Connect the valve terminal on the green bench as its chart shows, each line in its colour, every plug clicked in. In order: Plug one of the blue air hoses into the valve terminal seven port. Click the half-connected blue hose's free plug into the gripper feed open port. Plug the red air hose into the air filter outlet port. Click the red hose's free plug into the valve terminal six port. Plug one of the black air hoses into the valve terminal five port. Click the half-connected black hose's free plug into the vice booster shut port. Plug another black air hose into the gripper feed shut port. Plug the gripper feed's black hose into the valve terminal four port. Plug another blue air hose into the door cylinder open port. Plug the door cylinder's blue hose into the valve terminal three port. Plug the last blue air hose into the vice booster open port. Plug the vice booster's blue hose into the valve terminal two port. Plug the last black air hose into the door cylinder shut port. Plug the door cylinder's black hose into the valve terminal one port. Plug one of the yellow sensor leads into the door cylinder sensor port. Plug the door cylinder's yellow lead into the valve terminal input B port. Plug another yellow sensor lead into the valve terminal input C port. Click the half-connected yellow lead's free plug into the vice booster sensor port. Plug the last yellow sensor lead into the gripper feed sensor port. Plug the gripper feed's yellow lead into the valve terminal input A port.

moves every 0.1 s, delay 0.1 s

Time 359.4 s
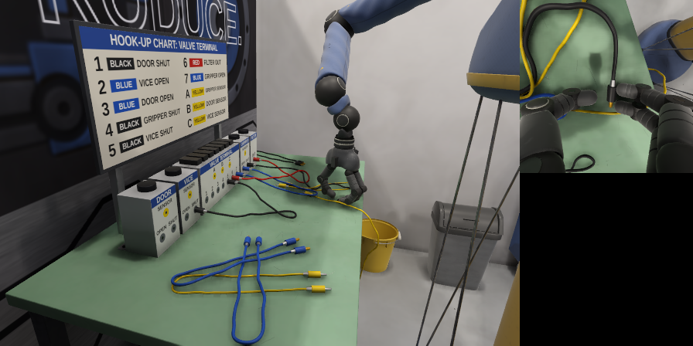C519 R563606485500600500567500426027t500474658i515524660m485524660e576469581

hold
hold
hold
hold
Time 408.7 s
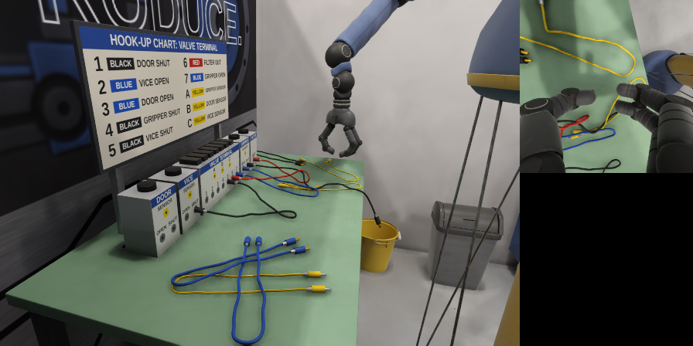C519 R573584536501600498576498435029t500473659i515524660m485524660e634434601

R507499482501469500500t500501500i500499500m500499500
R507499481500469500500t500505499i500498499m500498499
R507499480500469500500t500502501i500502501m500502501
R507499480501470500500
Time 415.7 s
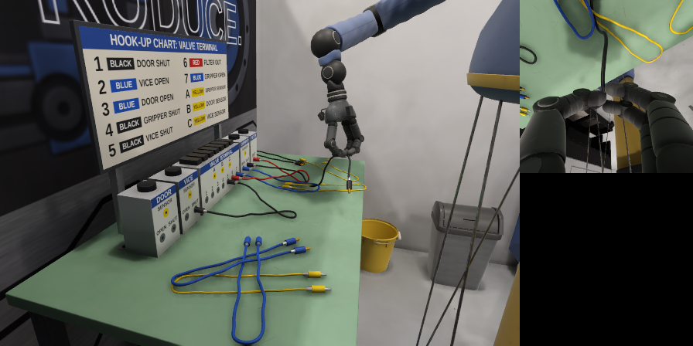C519 R566572491516595474586500551000t500488659i515507661m485504659e614461596

R480500478499532501500
R480502478499531501500e497504498
R479504477500529501500e492510496
R478506476500525501500
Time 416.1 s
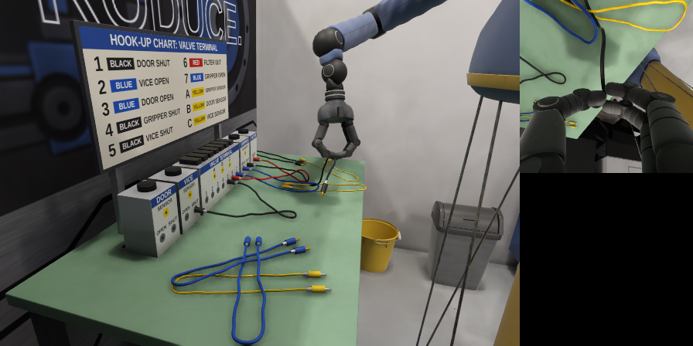C519 R557572483503595469600499507000t500488659i515507661m485504659e613464596

R479512477500518501500
R481517481500511501500
R487523488500506501500
R492528495
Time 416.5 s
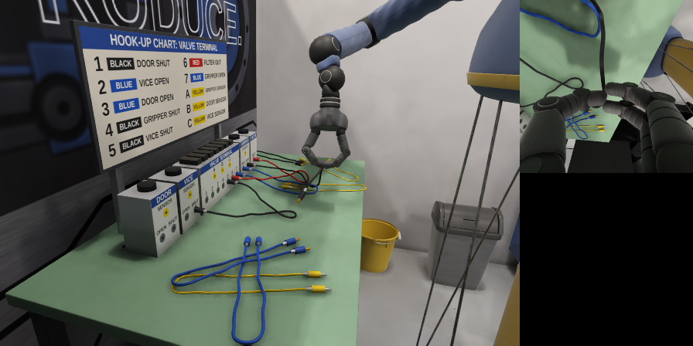C519 R547577474494595470598500480000t500488659i515507661m485504659e606474591

R497531501501500501500
R499532506504500500500
R501532505511500498500
R501530504518500496500e463534473
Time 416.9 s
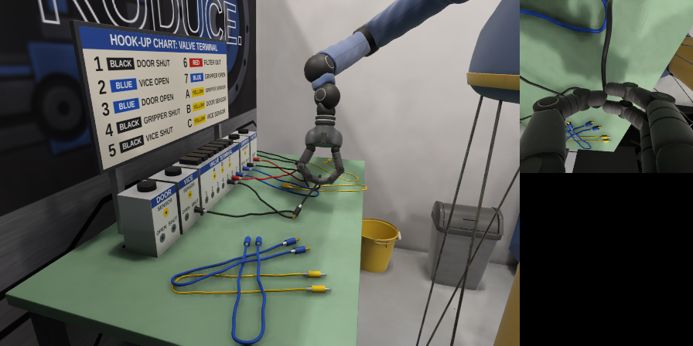C519 R545588474494595471597500478000t500488659i515507661m485504659e604482588

R499527502520500496500e453530469
R498523503517500497500e456519471
R500517503511499499500e471508481
R501512503506499500500e486502492
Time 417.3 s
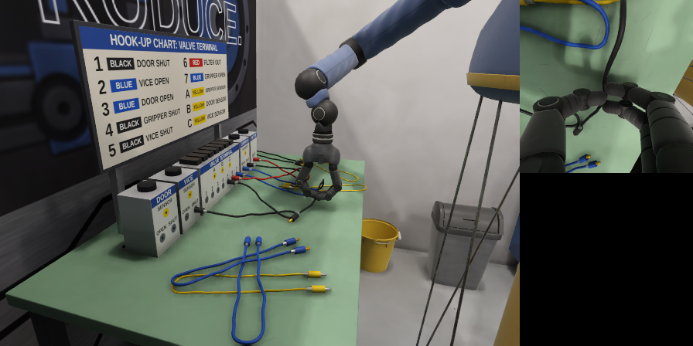C519 R545603477499600495597499477000t500488659i515507661m485504659e588493577

R502506502503500500500e494500497
hold
hold
hold
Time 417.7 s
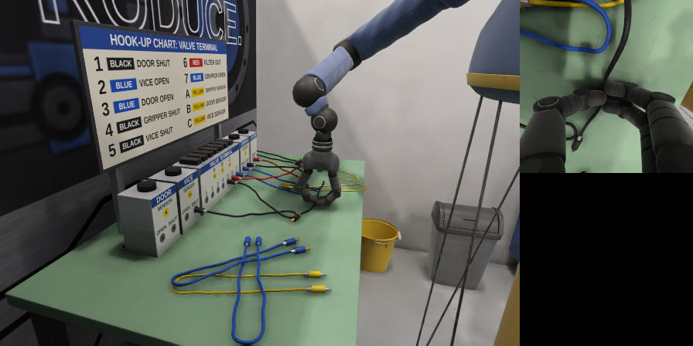C519 R545606478500600500597500478000t500488659i515507661m485504659e584494575

hold
hold
hold
Rt500515488i500488491m500491493
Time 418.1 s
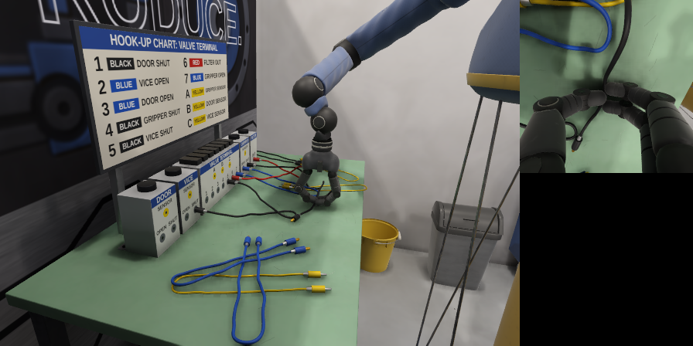C519 R544606478500600500597500478000t500488659i515507661m485504659e584494575

Rt500500496i500504497m500506499
Rt500488499i500515499m500518501
Rt500485501i500518500m500520502
Rt500485502i500516501m500517502
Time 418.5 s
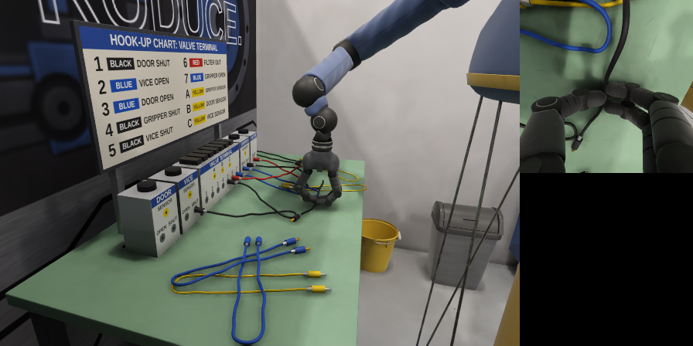C519 R545606478500600500597500478000t500488657i515509659m485507658e584494575

Rt500494501i500512500m500507501
Rt500499500i500504500m500501500
Ri500499500
Ri500496500
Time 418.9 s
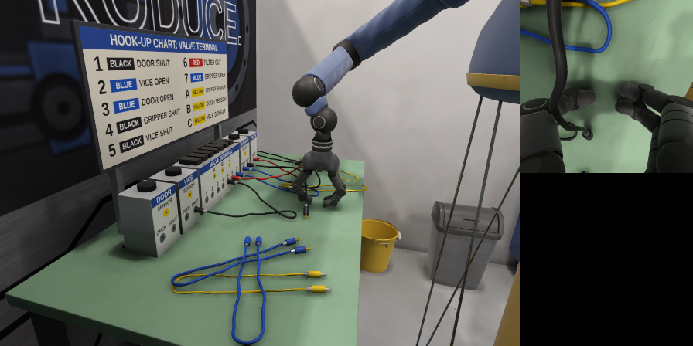C519 R544606478500600500597500478031t500473659i515528660m485525660e584494575

hold
hold
hold
R501488498e496489503
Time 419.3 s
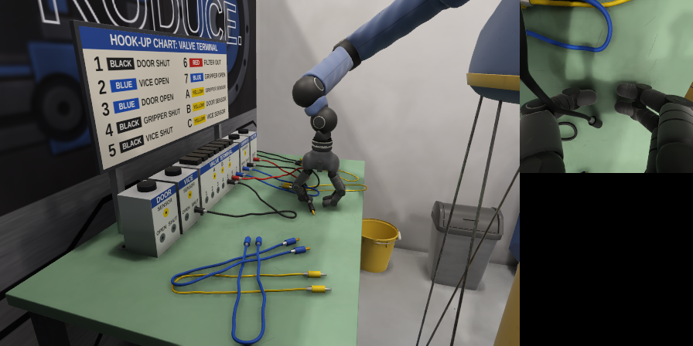C519 R544606478500600500597500478028t500474659i515524660m485524660e584494575

R500476495e488481503
R495465485e479483497
R491462472500501500500e472493488
R487470460500502499500e461501475
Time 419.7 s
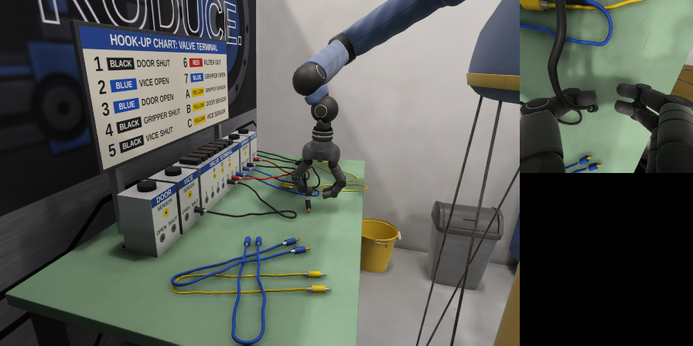C519 R544598476499600500597501478028t500474659i515524660m485524660e579489574

R484483452500503499500e451499466
R486495456e451491467
R489504467e461487474
R495510481e475487485
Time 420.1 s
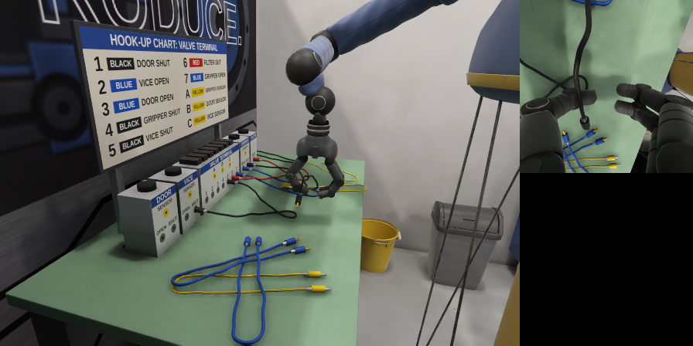C519 R537591458500600500597500475028t500474659i515524660m485524660e560488562

R500512492t500501500e487488494
R501508499e497492501
R501502499
hold
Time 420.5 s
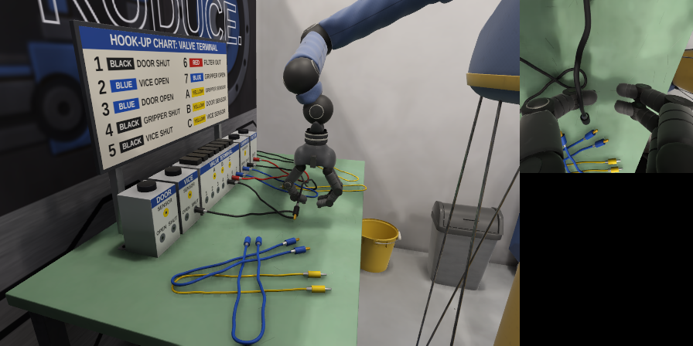C519 R536595455500600500597500475027t500475659i515524660m485524660e551483557

R501499498
hold
hold
hold
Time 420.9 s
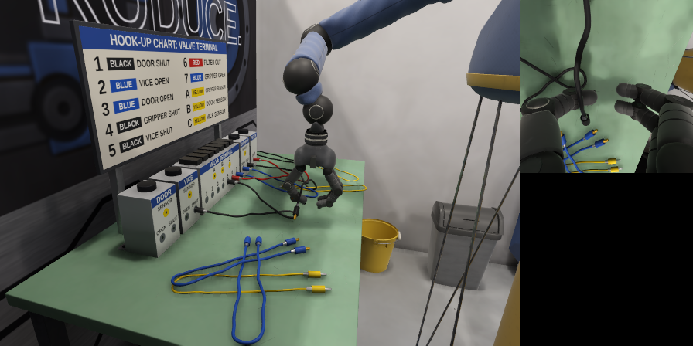C519 R536595454500600500597500475027t500475659i515524660m485524660e551484557

hold
hold
hold
hold
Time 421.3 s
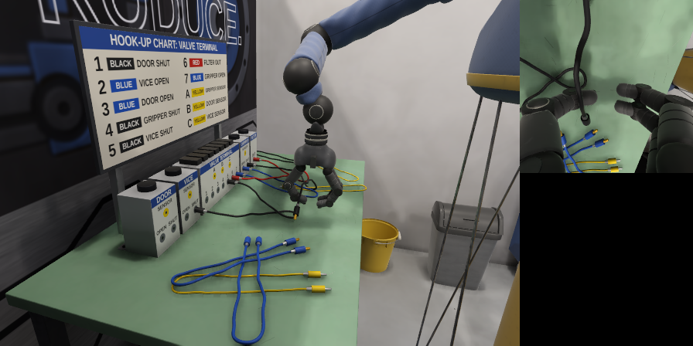C519 R536595454500600500597500475027t500475659i515524660m485524660e551483557

hold
R508502497e498495500
R516505494e493491497
R522507492e490490495
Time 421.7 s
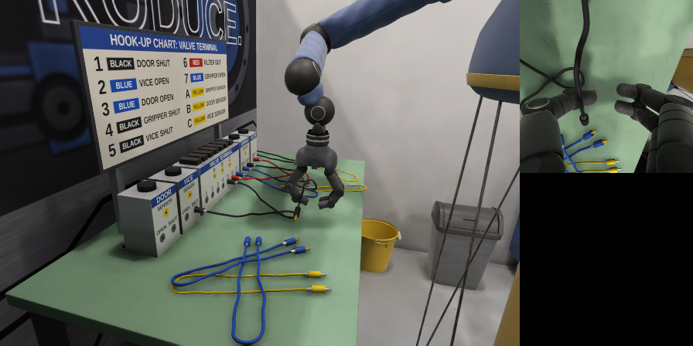C519 R538596454500600500597500475027t500475659i515524660m485524660e551483557

R523508492t500499500e491492495
R520507494e496498497
R517505495500500500500e500502499
R510503497e503503501
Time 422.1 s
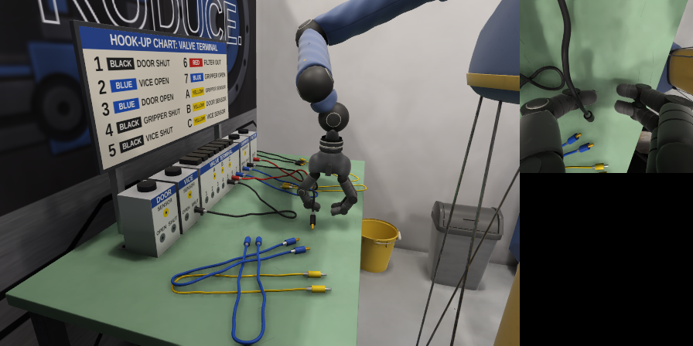C519 R545600451500600500597500475028t500474659i515524660m485524660e546480554

hold
R501499499t500501499
hold
hold
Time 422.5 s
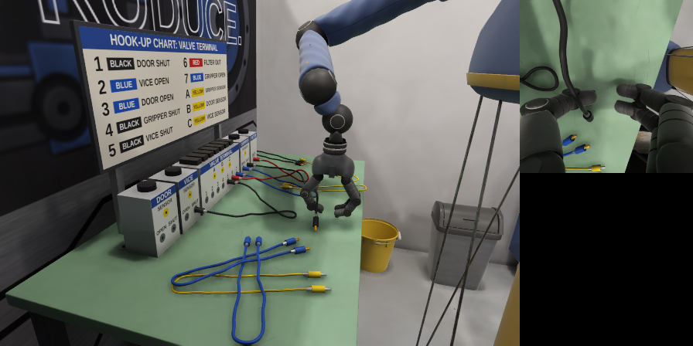C519 R548601451500600500597500475028t500474658i515524660m485524660e546481553

Rt500498500i500502500m500502500
Rt500488500i500510500m500510500
Rt500482508i500514510m500514509
Rt500477512
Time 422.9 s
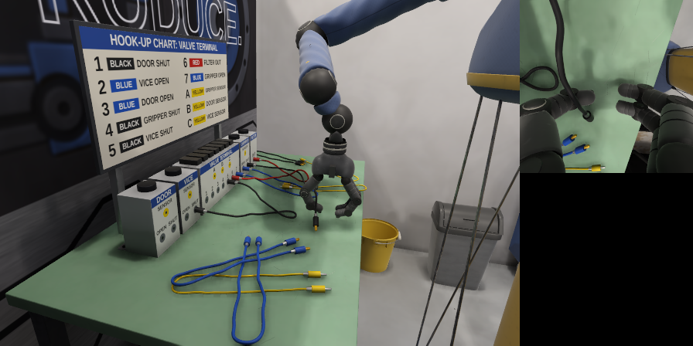C519 R548601451500600500597500475033t500471658i515527660m485527660e546481553

Rt500485510i500508509m500508509
Rt500495503i500505505m500506505
Rt500502499m500504503
Rt500507496
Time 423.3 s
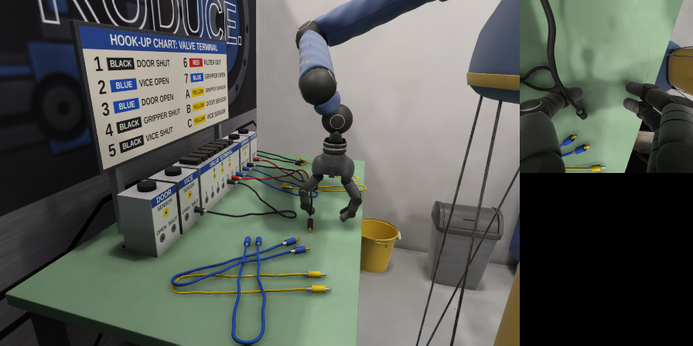C519 R548601451500600500597500475068t500451669i515541671m485541671e546481553

Ri500501500
Rt500505497
hold
Rt500502500
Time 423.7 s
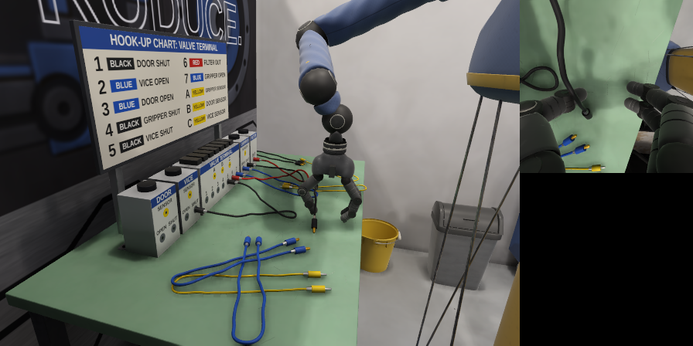C519 R548601451500600500597500475063t500457666i515542672m485543672e546481553

Rt500501501
Rt500501502
Rt500501502
Rt500501502
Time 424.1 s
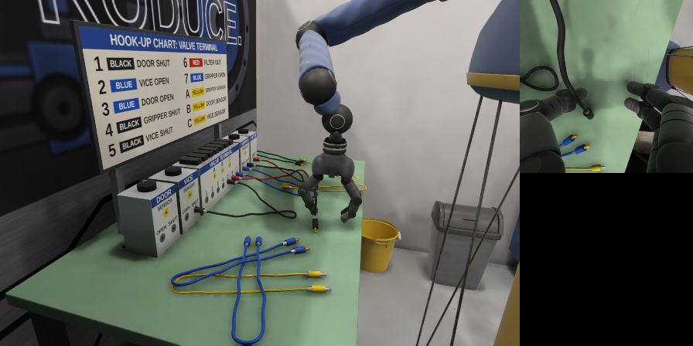C519 R548601451500600500597500475061t500459667i515543672m485543672e546481553

hold
Rt500501501
hold
hold
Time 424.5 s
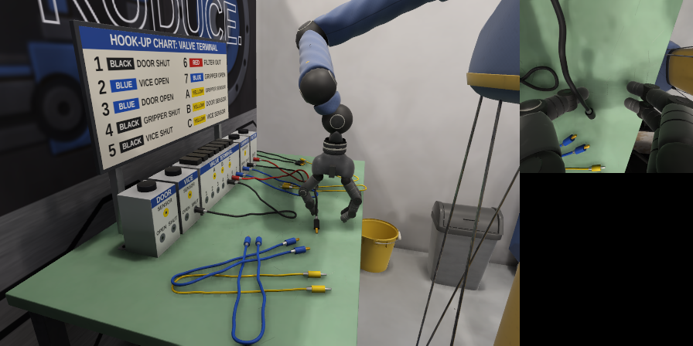C519 R548601451500600500597500475060t500460669i515543672m485543672e546481553

Rt500498501
Rt500496502
hold
hold
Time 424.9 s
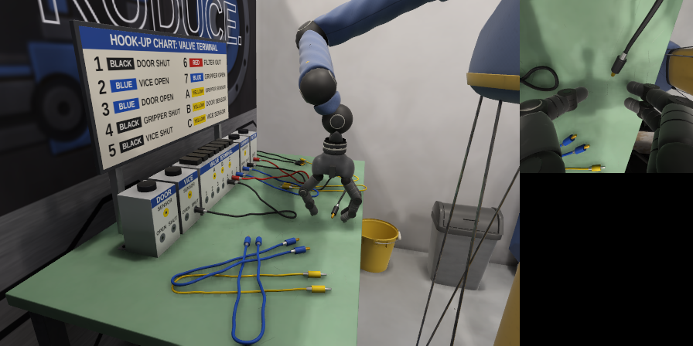C519 R548601451500600500597500475062t500458670i515543672m485543672e546481553

hold
hold
hold
hold
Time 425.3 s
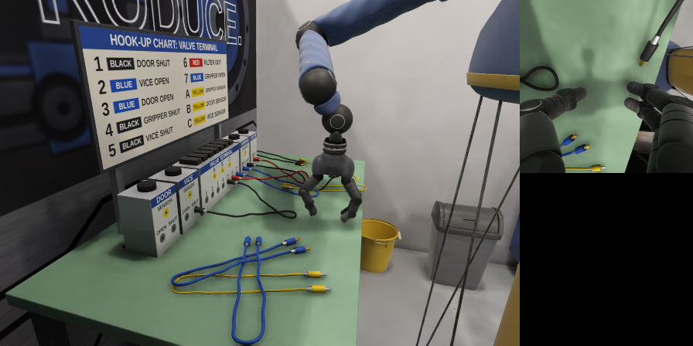C519 R548601451500600500597500475063t500456671i515543672m485543672e546481553

hold
hold
hold
hold
